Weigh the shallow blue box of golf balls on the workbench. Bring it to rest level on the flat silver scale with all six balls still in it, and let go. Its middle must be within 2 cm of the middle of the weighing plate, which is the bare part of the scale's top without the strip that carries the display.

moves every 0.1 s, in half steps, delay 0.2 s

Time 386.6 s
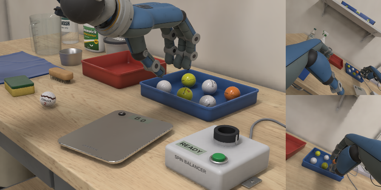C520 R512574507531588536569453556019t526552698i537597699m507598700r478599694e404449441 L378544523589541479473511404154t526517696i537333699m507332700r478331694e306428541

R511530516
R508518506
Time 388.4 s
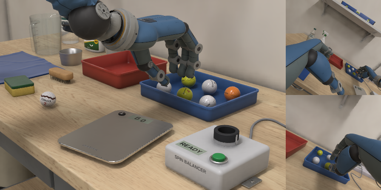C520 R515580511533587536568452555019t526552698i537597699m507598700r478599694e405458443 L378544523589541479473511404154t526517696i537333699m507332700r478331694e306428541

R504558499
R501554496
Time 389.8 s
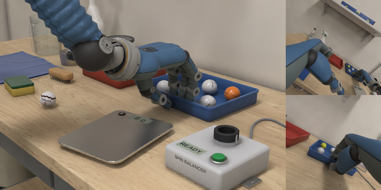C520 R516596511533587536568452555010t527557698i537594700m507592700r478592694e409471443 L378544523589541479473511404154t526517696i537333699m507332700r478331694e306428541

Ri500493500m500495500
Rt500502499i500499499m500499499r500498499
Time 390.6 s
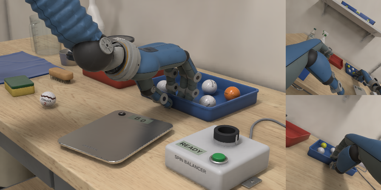C520 R516597511532587536568452555001t527560697i537587699m507587699r478590694e409471443 L378544523589541479473511404154t526517696i537333699m507332700r478331694e306428541

hold
hold
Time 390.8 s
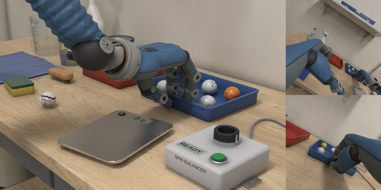C520 R516597511532588536568452555000t527561697i536586699m508587699r478590694e409471443 L378544523589541479473511404154t526517696i537333699m507332700r478331694e306428541

hold
R498492499
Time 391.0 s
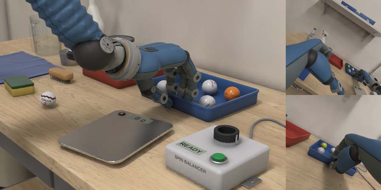C520 R516597511532588536568452555000t527561697i536586699m508587699r478589694e409471443 L378544523589541479473511404154t526517696i537333699m507332700r478331694e306428541

hold
hold
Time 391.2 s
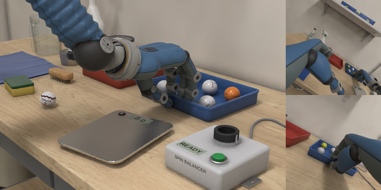C520 R516597511532588536568452555000t527561697i536586699m508587699r478589694e409471443 L378544523589541479473511404154t526517696i537333699m507332700r478331694e306428541

R497492497508500492500
R495492495514498484500e496548507
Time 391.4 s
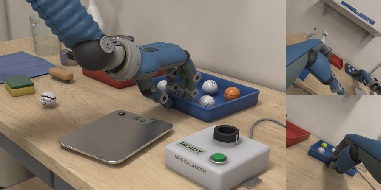C520 R516597511532588536568452555000t527561697i536587699m508586699r478588693e409471443 L378544523589541479473511404154t526517696i537333699m507332700r478331694e306428541

R494494493519496478500
R495490495518496476500
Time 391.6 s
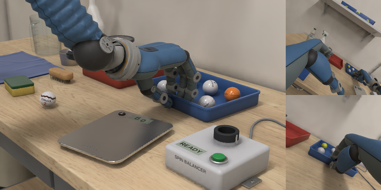C520 R516596511533587537568451555000t527561697i536587700m508586699r478588693e408471443 L378544523589541479473511404154t526517696i537333699m507332700r478331694e306428541

R496478493515494479500
R494464493510492485500
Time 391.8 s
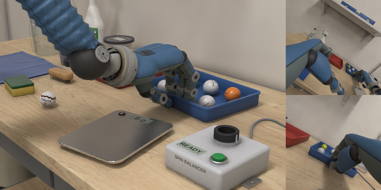C520 R515596511538582543563443553001t527561697i536589700m508586699r478588693e407477444 L378544523589541479473511404154t526517696i537333699m507332700r478331694e306428541

R491448488504494493500
R488434485498498501500i500481492e514440484
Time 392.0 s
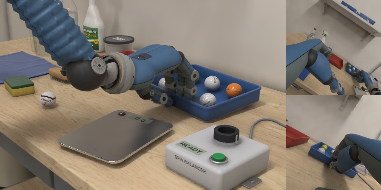C520 R515594511542578546559437551000t527561697i536589700m508587699r479587693e407478444 L378544523589541479473511404154t526517696i537333699m507332700r478331694e306428541

R486436485493500506500e516430481
R489446489491500511500e514438482
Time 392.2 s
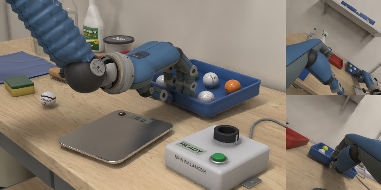C520 R515591510543577548557436552000t528562697i536589700m508587699r479587693e407473444 L378544523589541479473511404154t526517696i537333699m507332700r478331694e306429541

R492470492492498508500
hold
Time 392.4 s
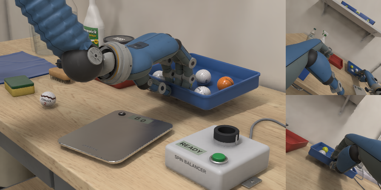C520 R513585508541579545559439553000t528562697i537588700m508586699r479587693e408465442 L378544523589541479472511404154t526517696i537333699m507332700r478331694e306429541

hold
hold
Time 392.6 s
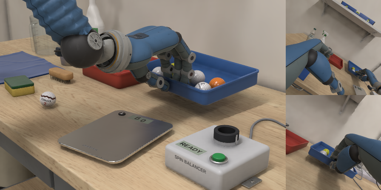C520 R513583508538582543560443555000t528562697i537588700m508586699r479587693e408462442 L378544523589541479473511404154t526517696i537333699m507332700r478331694e306428541

R498490499t501526490
hold
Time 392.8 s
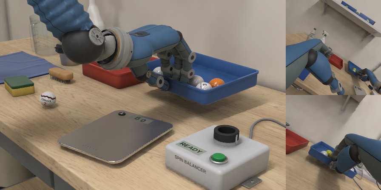C520 R513584508538582543560443556000t528562697i537588700m508586699r479587693e408462442 L378544523589541479473511404154t526517696i537333699m507332700r478331694e306428541

hold
hold
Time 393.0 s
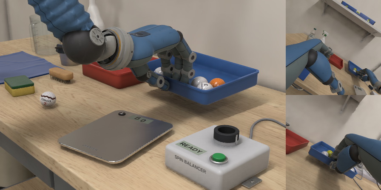C520 R513583508538582543560443556000t528562697i537588700m508586699r479587693e408462442 L378544523589541479473511404154t526517696i537333699m507332700r478331694e306428541

hold
hold
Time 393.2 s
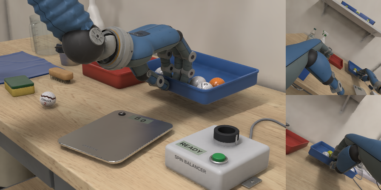C520 R513583508538582543560443556000t528562697i537588700m508586699r479587693e408462442 L378544523589541479473511404154t526517696i537333699m507332700r478331694e306428541

R487492491503500495500
R479492483
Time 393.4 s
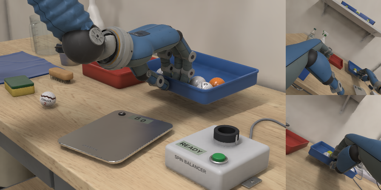C520 R513583508538582543560443556000t528562697i537588700m508586699r479587693e408462442 L378544523589541479473511404154t526517696i537333699m507332700r478331694e306428541

R465492470
R456494460501498498500
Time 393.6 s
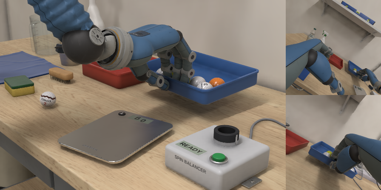C520 R512583507538582544560442555000t528562697i537588700m508586699r479587693e407461442 L378544523589541479473511404154t526517696i537333699m507332700r478331694e306428541

R446496446500494500500
R440498433500490500500e519484480
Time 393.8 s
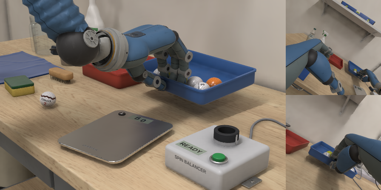C520 R510583506539581544560442555000t528562697i537588700m508586699r479587693e407460442 L378544523589541479473511404154t526517696i537333699m507332700r478331694e306428541

R437496420500486500500e538478463
R435498412502484499500e542480457
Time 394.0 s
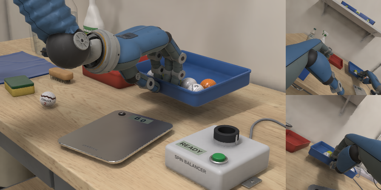C520 R505583501539581544559442556000t528562697i537588700m508586699r479587693e406458443 L378544523589541479473511404154t526517696i537333699m507332700r478331694e306428541

R435496406502480499500e541488460
R438498403501478502500e538498465
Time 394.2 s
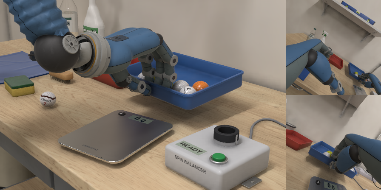C520 R498583493537581545556442559000t528562697i537588700m508586699r479587693e409454439 L378544523589541479472511404154t526517696i537333699m507332700r478331694e306428541

R442498400501476502500e540506464
R445498399501476502500e543512461
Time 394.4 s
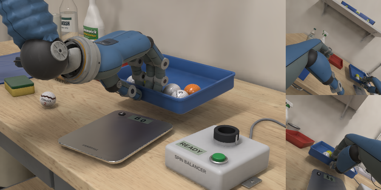C520 R492583485535581548552441562000t528562697i537588700m508586699r479587693e412452436 L378544523589541479472511404154t526517696i537333699m507332700r478331694e306428541

R447500398501476502500e542518464
R449500398501476502500t500526491m500492496
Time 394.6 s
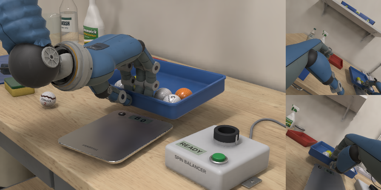C520 R487583476531581550548441565000t528562697i538588700m508586699r479587693e415452433 L378544523589541479472511404154t526517696i537333699m507332700r478331694e306429541

R451500397502478501500
R451500397502482501500
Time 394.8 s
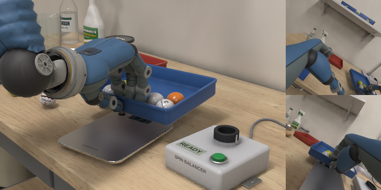C520 R484583470529581551545442568000t528562697i538588700m508586699r479587693e416453431 L378544523589541479472511404154t526517696i537333699m507332700r478331694e306429541

R455502402502486501500
R459502412502488499500
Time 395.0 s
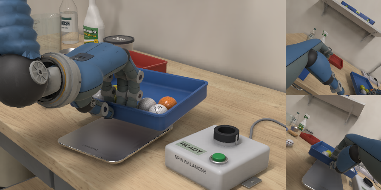C520 R478583459524581553539442571000t528562697i538588700m507586699r479587693e421455426 L378544523589541479472511404154t526517696i537333699m507332700r478331694e306429541

R462508421
R467512432500494500500
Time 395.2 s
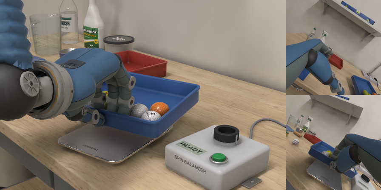C520 R475584452522581554537442572000t528562697i538588700m507586699r479587693e423456425 L378544523589541479472511404154t526517696i537333699m507332700r478331694e306429541

R476520449497496503500
R483526467493496504500
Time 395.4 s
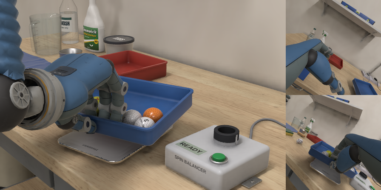C520 R472584445521581555535442573000t528562697i538588700m507586699r479587693e426458422 L378544523589541479473511404154t526517696i537333699m507332700r478331694e306429541

R489526484491498505500e497522511
R495520495491500505500
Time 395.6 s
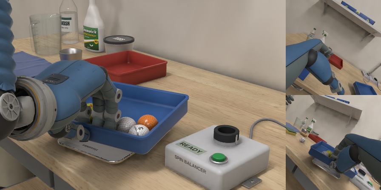C520 R469587439519582554534443575000t528562697i538588700m507586699r479587693e428461420 L378544523589541479473511404154t526517696i537333699m507332700r478331694e306429541

R498512499492500502500
R496508499494500502500
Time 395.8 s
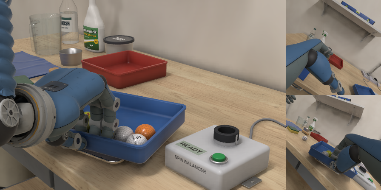C520 R469590438517584551535446577000t528562697i538588700m507586699r479587693e427462422 L378544523589541479473511404154t526517696i537333699m507332700r478331694e306429542

hold
R496502499
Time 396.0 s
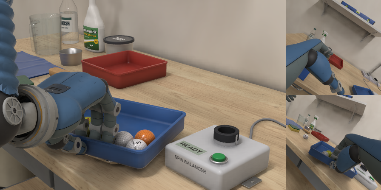C520 R469592438516585550535448578000t528562697i538588700m507586699r479587693e427462422 L378544523589541479473511404154t526517696i537333699m507332700r478331694e306429542

hold
hold
